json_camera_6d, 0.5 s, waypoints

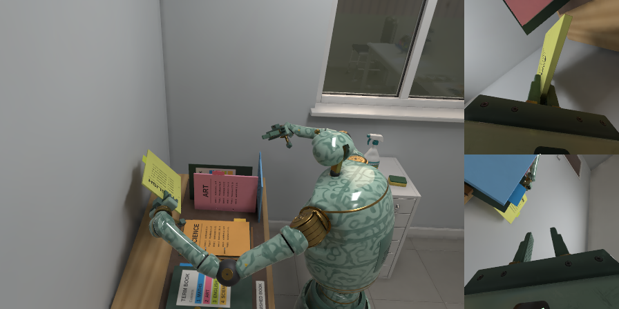R 179 -95 1872, -63 19 -75, 71 -26 -66, 35. L -278 166 1524, -12 -45 88, -75 62 22, 7. Base. Camera 1193, 3 -85 -52
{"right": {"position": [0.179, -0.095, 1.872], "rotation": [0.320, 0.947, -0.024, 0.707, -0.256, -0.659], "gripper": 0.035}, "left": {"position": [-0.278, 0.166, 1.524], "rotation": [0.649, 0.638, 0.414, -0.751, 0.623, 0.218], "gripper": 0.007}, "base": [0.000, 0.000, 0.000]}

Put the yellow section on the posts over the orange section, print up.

{"right": {"position": [0.185, -0.198, 1.807], "rotation": [0.312, 0.950, -0.021, 0.713, -0.249, -0.655], "gripper": 0.035}, "left": {"position": [-0.279, 0.049, 1.434], "rotation": [0.662, 0.608, 0.438, -0.736, 0.637, 0.229], "gripper": 0.000}, "base": [0.000, 0.000, 0.000]}
